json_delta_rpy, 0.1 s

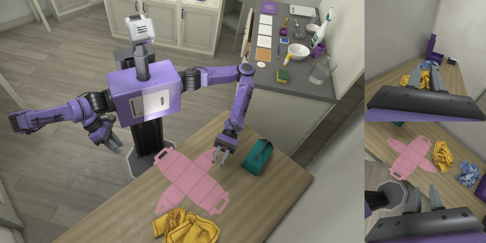R 356 -197 1125, 40 40 -83, 89 -37 25, 24. L 533 168 1070, 67 -74 -2, -74 -67 3, 24. Base. Camera 867 -153 1916, -55 24 -80, 37 93 3

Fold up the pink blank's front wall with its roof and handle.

{"right": {"position": {"x": -1.1, "y": 6.7, "z": -14.4}, "rotation": {"roll": -3.7, "pitch": 2.3, "yaw": 1.9}}, "left": {"position": {"x": -7.0, "y": 1.6, "z": -11.9}, "rotation": {"roll": 2.1, "pitch": 2.8, "yaw": 1.2}}}
